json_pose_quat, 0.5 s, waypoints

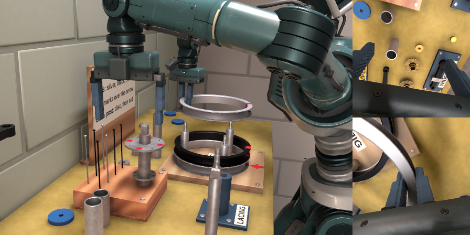R 433 -108 168, 0 0 -100, 97 -23 0, 15. L 421 420 266, -3 -2 -100, -100 -2 3, 110. Base. Camera 176 1013 456, 24 -93 -29, -96 -26 4
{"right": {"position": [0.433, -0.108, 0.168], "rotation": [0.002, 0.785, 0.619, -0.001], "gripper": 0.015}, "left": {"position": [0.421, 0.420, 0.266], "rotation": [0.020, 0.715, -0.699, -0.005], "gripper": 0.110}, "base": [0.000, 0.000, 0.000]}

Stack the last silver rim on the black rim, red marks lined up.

{"right": {"position": [0.409, -0.048, 0.169], "rotation": [-0.005, 0.866, 0.500, -0.004], "gripper": 0.000}}
